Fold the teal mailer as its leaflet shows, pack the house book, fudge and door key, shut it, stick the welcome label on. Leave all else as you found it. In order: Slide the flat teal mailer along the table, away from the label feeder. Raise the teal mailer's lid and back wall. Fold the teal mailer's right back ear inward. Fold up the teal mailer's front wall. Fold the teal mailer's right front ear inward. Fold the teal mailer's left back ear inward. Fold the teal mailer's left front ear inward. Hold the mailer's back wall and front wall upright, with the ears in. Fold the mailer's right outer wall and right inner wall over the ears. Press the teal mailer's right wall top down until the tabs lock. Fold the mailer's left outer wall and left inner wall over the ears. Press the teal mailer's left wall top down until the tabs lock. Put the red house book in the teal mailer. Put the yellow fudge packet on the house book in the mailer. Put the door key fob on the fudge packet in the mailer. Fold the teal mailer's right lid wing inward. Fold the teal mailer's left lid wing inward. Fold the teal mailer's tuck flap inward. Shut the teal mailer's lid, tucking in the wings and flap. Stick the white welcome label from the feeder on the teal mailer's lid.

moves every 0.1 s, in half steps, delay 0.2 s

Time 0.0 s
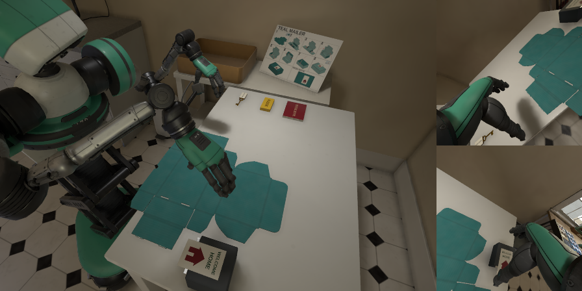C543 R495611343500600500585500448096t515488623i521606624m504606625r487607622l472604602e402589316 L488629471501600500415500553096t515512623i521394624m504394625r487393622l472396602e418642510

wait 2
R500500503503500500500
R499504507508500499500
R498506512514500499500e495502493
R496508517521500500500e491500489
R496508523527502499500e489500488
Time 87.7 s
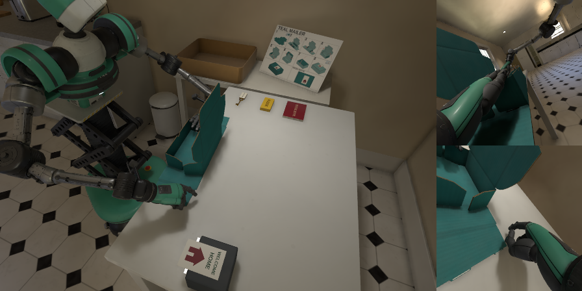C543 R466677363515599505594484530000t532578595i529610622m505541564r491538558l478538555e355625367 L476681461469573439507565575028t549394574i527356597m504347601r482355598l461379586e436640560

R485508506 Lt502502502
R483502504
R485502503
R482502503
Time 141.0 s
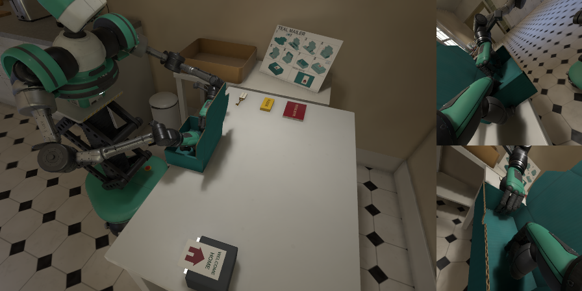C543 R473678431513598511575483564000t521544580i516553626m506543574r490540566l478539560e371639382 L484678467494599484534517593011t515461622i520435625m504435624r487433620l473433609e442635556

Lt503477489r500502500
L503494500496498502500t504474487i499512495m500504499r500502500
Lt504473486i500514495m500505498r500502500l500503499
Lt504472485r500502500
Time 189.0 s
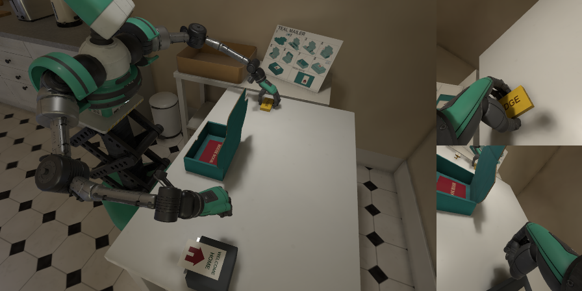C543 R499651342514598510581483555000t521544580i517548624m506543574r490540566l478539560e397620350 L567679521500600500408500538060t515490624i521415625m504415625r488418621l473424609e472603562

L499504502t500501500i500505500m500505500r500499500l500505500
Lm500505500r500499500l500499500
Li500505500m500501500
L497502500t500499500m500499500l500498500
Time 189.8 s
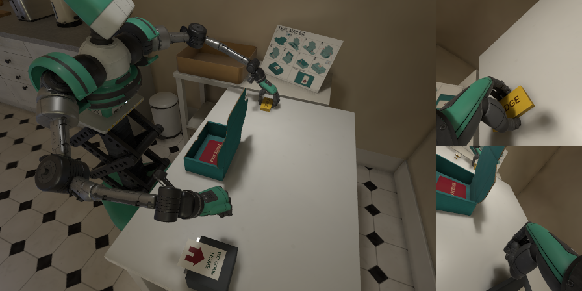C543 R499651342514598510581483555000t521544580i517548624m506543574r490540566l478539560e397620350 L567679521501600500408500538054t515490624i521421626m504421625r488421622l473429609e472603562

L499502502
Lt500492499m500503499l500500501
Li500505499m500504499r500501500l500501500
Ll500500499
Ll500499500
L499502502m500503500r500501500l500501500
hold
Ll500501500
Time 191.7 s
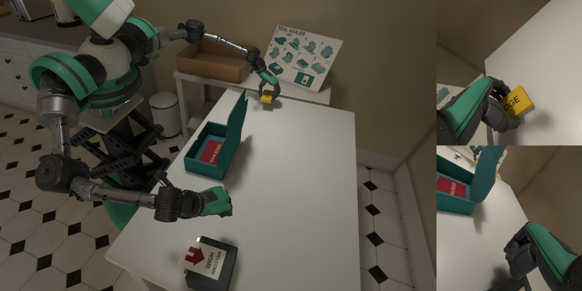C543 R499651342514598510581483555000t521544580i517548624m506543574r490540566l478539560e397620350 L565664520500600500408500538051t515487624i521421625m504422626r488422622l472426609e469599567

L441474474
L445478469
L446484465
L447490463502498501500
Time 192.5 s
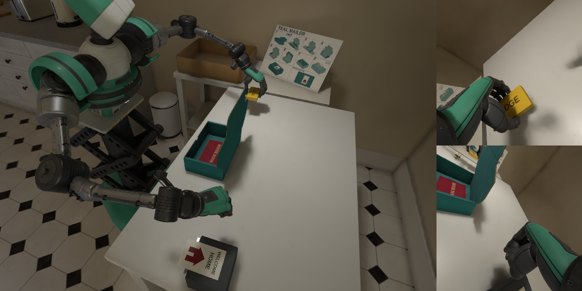C543 R499651342514598510581483555000t521544580i517548624m506543574r490540566l478539560e397620350 L544655508500600501407500537051t515487624i521421625m504422626r488422622l472426609e460596575

L451496443e512492492
L457496451
L459498452
L462496452
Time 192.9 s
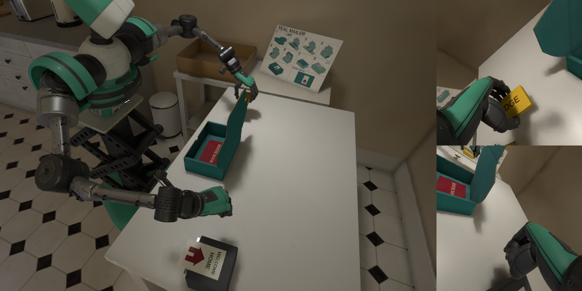C543 R499651342514598510581483555000t521544580i517548624m506543574r490540566l478539560e397620350 L531654495500600500407500537051t515487624i521421625m504422626r488422622l472426609e461595574

L462498452
L462498452
L462498449498500499500
L453498435
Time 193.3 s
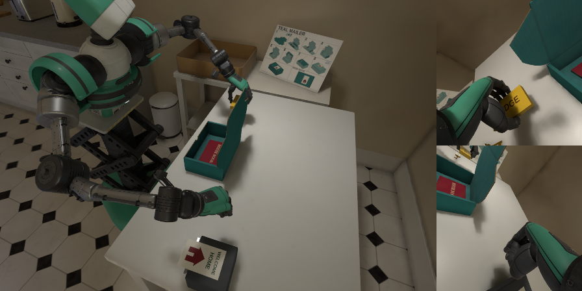C543 R499651342514598510581483555000t521544580i517548624m506543574r490540566l478539560e397621350 L523654485499600500407499537051t515487624i521421625m504422626r488422622l472426609e465595571

L446498418
L444498406
L446500405e554502420
L451502406500498500500e551500415
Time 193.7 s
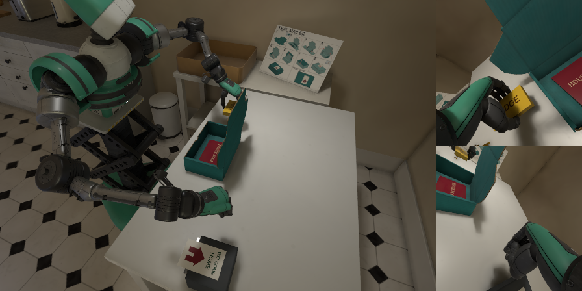C543 R499651342514598510581483555000t521544580i517548624m506543574r490540566l478539560e397621350 L514654472500600500407500537051t515487624i521421625m504422626r488422622l472426609e472596564

L455500407e546500408
L458502407
L462504408
L466504406
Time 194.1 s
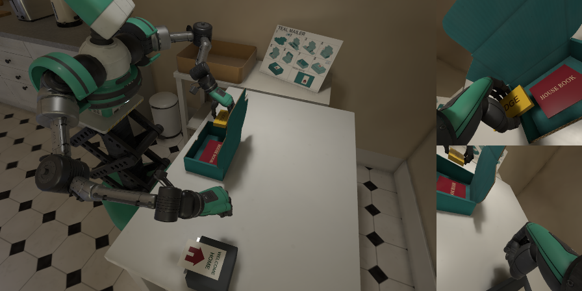C543 R499651342514598510581483555000t521544580i517548624m506543574r490540566l478539560e397620350 L503654453500600500407500536051t515487624i521421625m504422626r488422622l472426609e482597547

L471504413
L482502443e509500440
hold
hold
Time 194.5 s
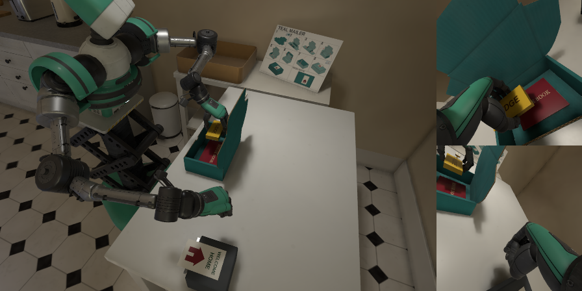C543 R499651342514599510581483555000t521544580i517548624m506543574r490540566l478539560e397620350 L496655434499600500407499536051t515487624i521421625m504422626r488422622l472426609e487600527

hold
hold
hold
L498518480
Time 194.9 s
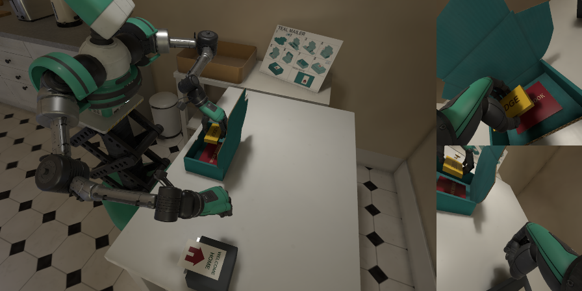C543 R499651342514598510581483555000t521544580i517548624m506543574r490540566l478539560e397620350 L496656431500600500407500536051t515487624i521421625m504422626r488422622l472426609e488599524

L496540465
L496560465
L500564479
L501562490
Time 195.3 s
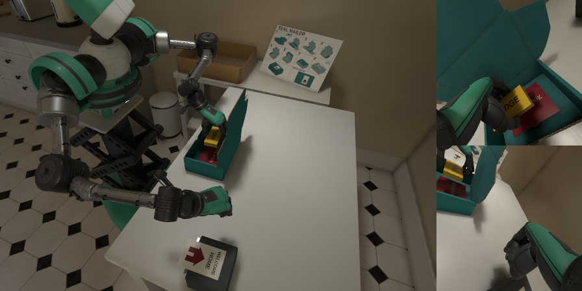C543 R499651342514598510581483555000t521544580i517548624m506543574r490540566l478539560e397620350 L495659428500600500407500536051t515487624i521421625m504422626r488422622l472426609e488601521

L500554497e496520492
L500540500
L500526500
Lt501492500i500505500m500504499r500501500
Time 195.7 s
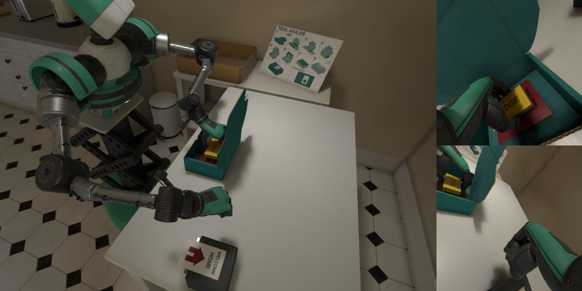C543 R499651342514598510581483555000t521544580i517548624m506543574r490540566l478539560e397620350 L495672425499600500407499536051t515487624i521421625m504422626r488422622l472426609e487607517

L500504500
hold
hold
L500500500
hold
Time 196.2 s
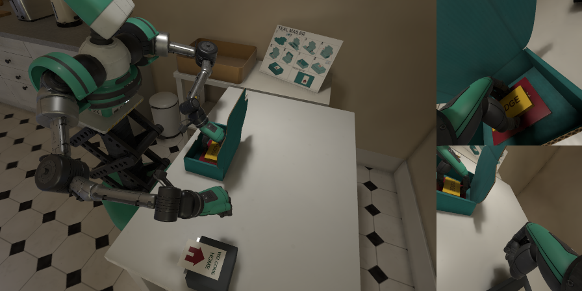C543 R499651342514598510581483555000t521544580i517548624m506543574r490540566l478539560e397620350 L495675425499600500407499536051t515488625i521422626m504423625r488423622l472426609e487608516

hold
hold
L500498500
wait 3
Lm500502499r500501500
L500500500t500496500i500502500m500501500
Lt500501500i500499500m500500501r500499500
Lm500499500l500499500
Lt500502500i500498500m500498500r500498500l500498500
Lt500502500i500498500m500497500r500497500l500497500
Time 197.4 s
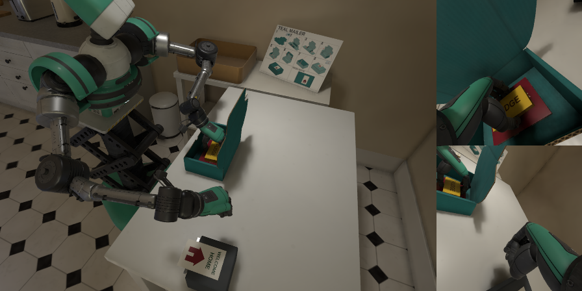C543 R499651342514598510581483555000t521544580i517548624m506543574r490540566l478539560e397620350 L496675425500600500407500536053t516489625i521421626m504422626r488422622l472426609e487608516

Lt500503500i500497500m500497500r500496500l500496500
Lt500506500i500494500m500494500r500492500l500491500
Lm500494500l501491500
Lt499502500
Lt499498500m500497500
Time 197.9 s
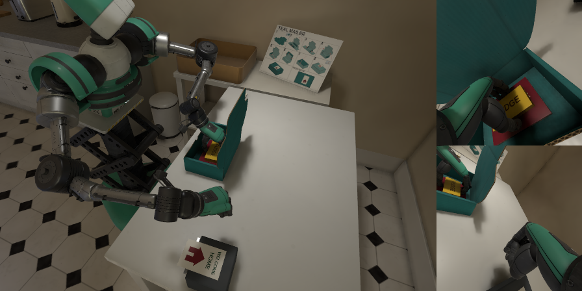C543 R499651342514598510581483555000t521544580i517548624m506543574r490540566l478539560e397620350 L496675425500600500407500536063t516494625i521415626m504416625r487415622l472417609e487608516

Ll500498500
hold
L499490502t500497500i500501500m500501500l499498500
L499478502t501494500i500503500m500503500
L497454503t500494500
L496432507t500502500i500499500m500499500
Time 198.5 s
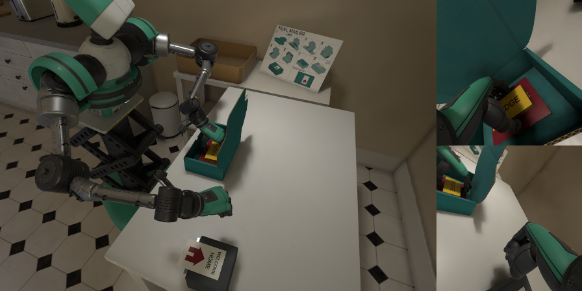C543 R499651342514598510581483555000t521544580i517548624m506543574r490540566l478539560e397620350 L496675425500600500407500536064t515493625i521414626m504413625r487413622l473411609e487608516

L499420520m500499500e505460525
L502422538e504458542
L502444538
L502474523
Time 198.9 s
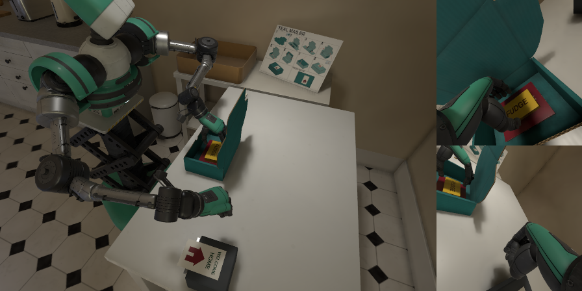C543 R499651342514598510581483555000t521544580i517548624m506543574r490540566l478539560e397620350 L495663426500600500407500536062t515491625i521415626m504414625r487413622l472411609e488603519

L500494506
hold
hold
hold
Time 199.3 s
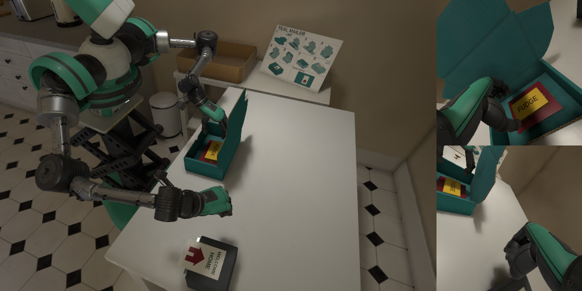C543 R499651342514598510581483555000t521544580i517548624m506543574r490540566l478539560e397620350 L496655432500600500407500536064t515492625i521414626m504414625r487413622l472411609e488599525

L512498523
L525496545
L532496558
L529496558500502500500
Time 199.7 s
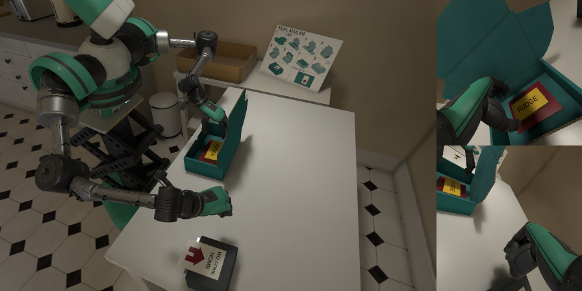C543 R499651342514598510581483555000t521544580i517548624m506543574r490540566l478539560e397620350 L496655433500600500407500536064t515492625i521414626m504414625r487413622l472411609e487599526

L529496558e484492562
L528496557e482488558
L528496557
L528498557
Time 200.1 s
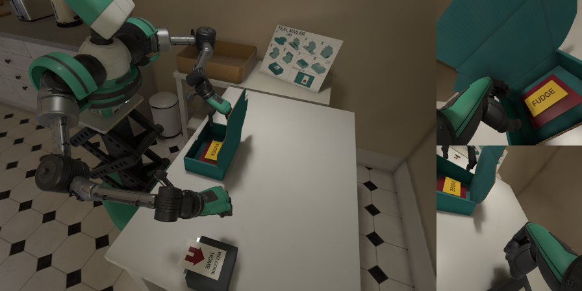C543 R499651342514598510581483555000t521544580i517548624m506543574r490540566l478539560e397620350 L503655444500600500407500537064t515492625i521414626m504414625r487413622l472411609e485599539

L528498557
L526498556
L526498556
L526498556
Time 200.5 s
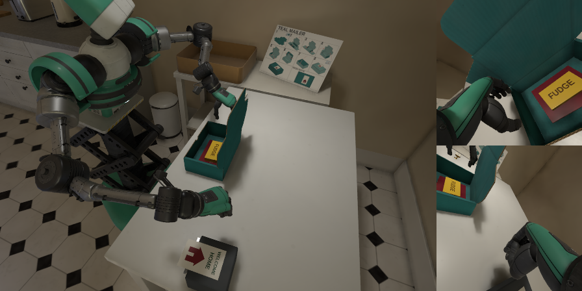C543 R499651342514598510581483555000t521544580i517548624m506543574r490540566l478539560e397620350 L508654456500600500407500537064t515492625i521414626m504414625r487413622l472411609e480597551

L525498557
L523498556500502500500e468490544
L523500556
L523498556
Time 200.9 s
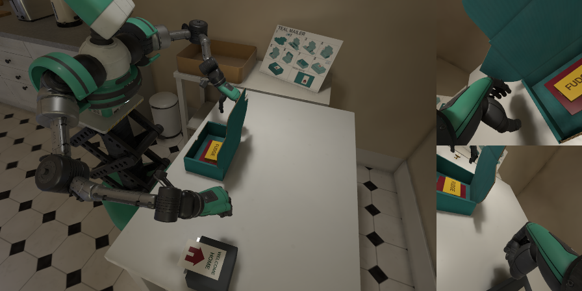C543 R499651342514598510581483555000t521544580i517548624m506543574r490540566l478539560e397620350 L514654467500600500407500537064t515492625i521414626m504414625r487413622l472411609e474597560

L522500561
L523500566
L523502569
L523502569502500501500
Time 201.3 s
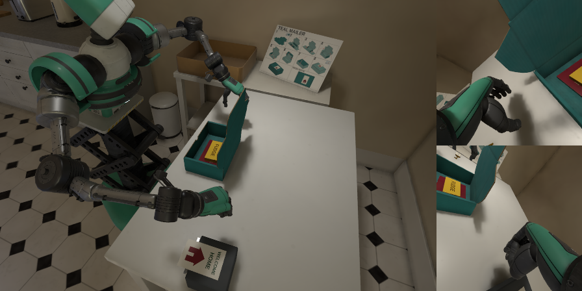C543 R499651342514598510581483555000t521544580i517548624m506543574r490540566l478539560e397620350 L519654479500600500407500538064t515492625i521414626m504414625r487413622l472411609e467596569

L522502571
L522500573
L522500573
L520502572
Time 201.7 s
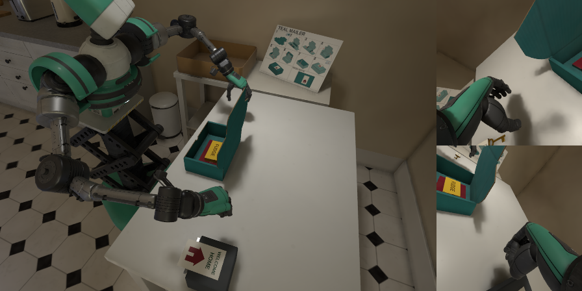C543 R499651342514598510581483555000t521544580i517548624m506543574r490540566l478539560e397620350 L523654493500600500407500537064t515492625i521414626m504414625r487413622l472411609e459596576

L518504572
L518504572
L519504571499500502500
L518504572
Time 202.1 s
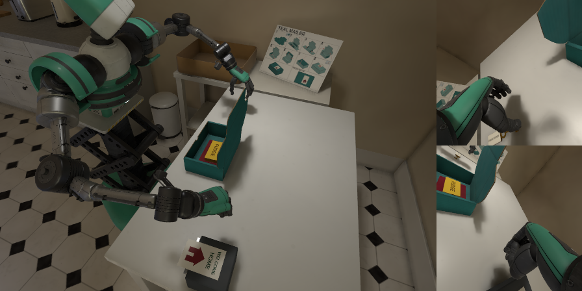C543 R499651342514598510581483555000t521544580i517548624m506543574r490540566l478539560e397620350 L527655508500600500407500537064t515492625i521414626m504414625r487413622l472411609e450595582

L520506588500502500500
L524508601
L524512599
L518514581
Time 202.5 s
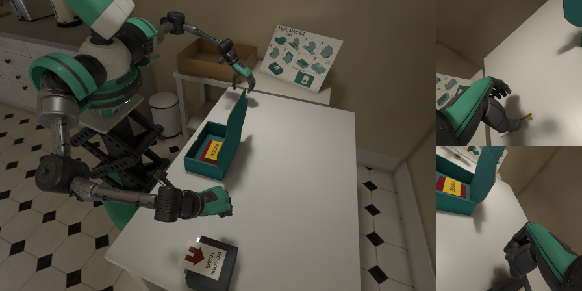C543 R499651342514598510581483555000t521544580i517548624m506543574r490540566l478539560e397620350 L531656524500600500407500538064t515492625i521414626m504414625r487413622l472411609e444594585

L510518553
L506524531
L503548513500500500500
L500566503
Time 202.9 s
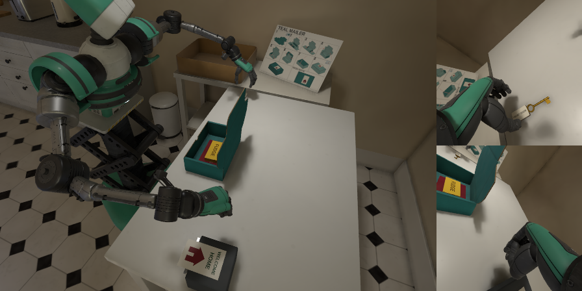C543 R499651342514598510581483555000t521544580i517548624m506543574r490540566l478539560e397620350 L535659541500600500407500538064t515492625i521414626m504414625r487413622l472411609e439593587

L500552500
hold
hold
L498498499
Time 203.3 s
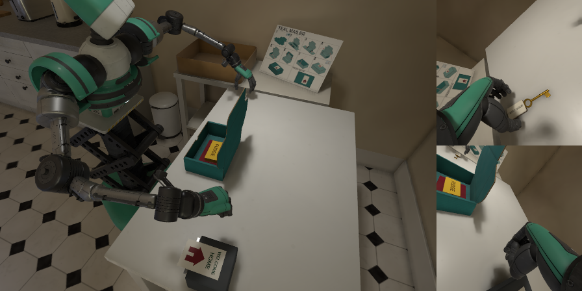C543 R499651342514598510581483555000t521544580i517548624m506543574r490540566l478539560e397620350 L536669542500600500407500538064t515492625i521414626m504414625r487413622l472411609e441594586

L500502500t500498500i500502500m500503500r500503500l500502500
L502522501500502500500t500499500i500500499m500501500r500504500l500504500
L503540505t500494500i500502500m500502500
L500544506500502500500t500497500i500503500m500502500
